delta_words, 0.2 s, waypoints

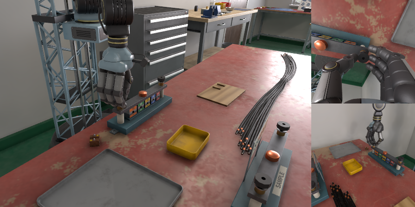R -114 357 711, -2 100 -3, -39 -4 -92, 29, tips 0 -26 176, 30 22 178, 0 26 179, -30 20 178. Camera 477, 1 47 88, 100 -3 0

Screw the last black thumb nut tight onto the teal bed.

R right 0 cw 9 open 1t500499501i500500500m500501500r500500500
